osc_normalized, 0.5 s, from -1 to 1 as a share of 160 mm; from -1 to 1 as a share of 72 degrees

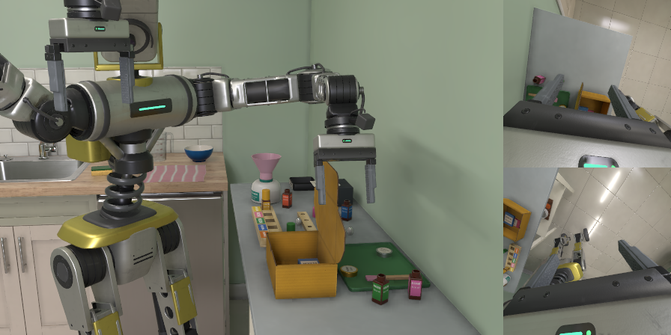R 302 -268 1276, 0 0 -100, 0 -100 0, 110. L 551 99 1072, 24 -24 -94, -71 -70 0, 84. Base. Camera 994 -730 1366, -61 75 -25, 77 63 0

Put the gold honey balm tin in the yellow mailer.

[0.000, 0.000, 0.000, 0.000, 0.000, 0.000, -1.00, 0.116, 0.569, -0.300, 0.003, 0.004, -0.482, -0.52, 0.000, 0.000, 0.000]
